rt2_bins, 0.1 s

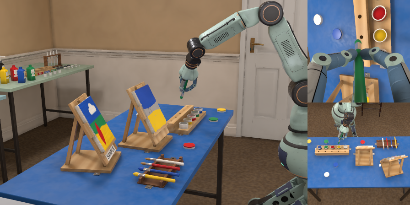R 495 -148 213, 22 -46 -86, -52 69 -50, 6, tips 0 -11 145, 10 5 145, -9 5 145. Base. Camera 427 1634 608, 12 -96 -25, -99 -12 -1

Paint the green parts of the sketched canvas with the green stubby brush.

0 131 139 131 122 121 139 236 128 128 128 128 128 128 128 128 128 128 128 128
